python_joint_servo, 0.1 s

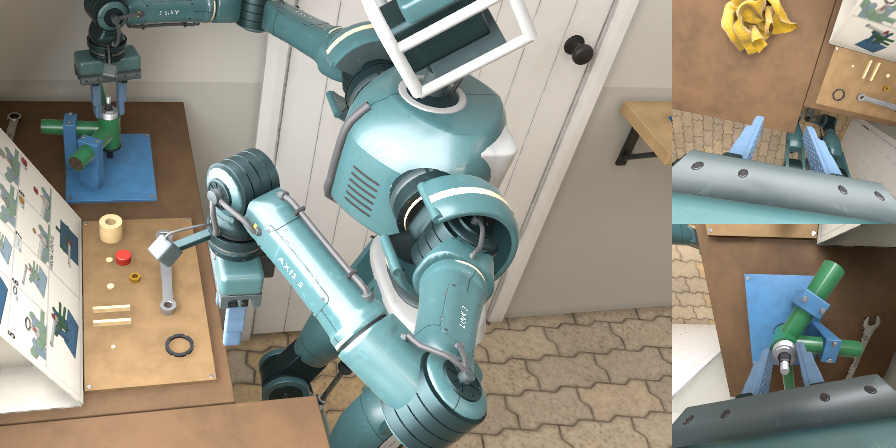R joints 78 64 -72 87 -96 96 -83, 484 -407 135, 0 0 -100, 97 26 0, 33. L joints 111 66 -81 118 111 -109 57, 355 280 294, 0 0 -100, 1 -100 0, 56. Torso joints 423. Base. Camera 496 950 1040, -27 -72 -64, -96 22 16
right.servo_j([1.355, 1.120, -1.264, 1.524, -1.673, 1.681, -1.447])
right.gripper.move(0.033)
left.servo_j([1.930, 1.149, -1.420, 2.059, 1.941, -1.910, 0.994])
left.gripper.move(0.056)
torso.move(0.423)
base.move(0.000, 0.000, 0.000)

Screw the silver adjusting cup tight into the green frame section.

right.servo_j([1.341, 1.118, -1.245, 1.523, -1.677, 1.689, -0.984])
right.gripper.move(0.001)
left.servo_j([1.930, 1.150, -1.420, 2.060, 1.941, -1.910, 0.995])
